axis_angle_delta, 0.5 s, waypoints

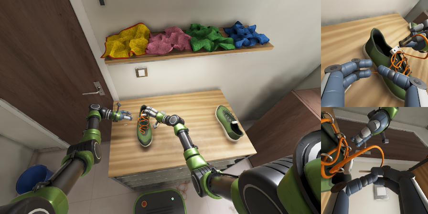R 643 14 1049, 56 81 15, -26 0 97, 0, tips 0 -2 128, 12 1 131, -12 2 131. L 647 115 990, 29 -71 -64, -73 -60 34, 10, tips 0 14 129, 12 -13 131, -12 -13 131. Base. Camera 108 -11 1787, 59 -9 -80, -15 -99 0

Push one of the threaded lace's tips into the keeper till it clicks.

right position: 0.0 0.2 -1.2; rotation: 0.93 0.21 0.31 1.6; thumb: 0.0 0.4 -0.2; index: 0.0 -0.4 -0.3; middle: 0.0 -0.5 -0.3
left position: 0.0 0.0 0.0; gripper: 1.0; thumb: 0.0 0.0 0.0; index: 0.0 0.0 0.0; middle: 0.0 0.0 0.0
base: 0.0 0.0 0.0
